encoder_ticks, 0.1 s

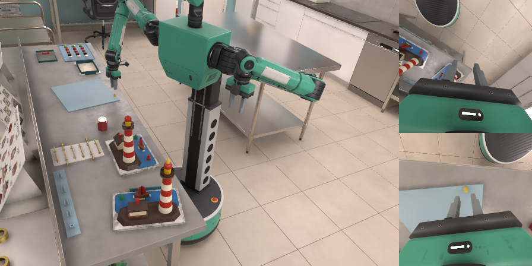R joints 52 116 -111 131 -121 39 -143, 154 -529 79, 1 0 -100, 17 99 1, 26. L joints 106 100 -78 134 -71 111 -143, 306 450 411, 0 -2 -100, 1 100 -2, 40. Torso joints 809. Base. Camera 1384 1017 1085, -68 -47 -56, -61 78 10
2640,3366,789,3543,670,2488,423,26,3250,3184,1160,3575,1240,3307,425,40,809,0,0,2048

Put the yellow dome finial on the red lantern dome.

2640,3349,776,3531,663,2478,432,26,3250,3183,1160,3575,1240,3307,426,40,809,0,0,2048
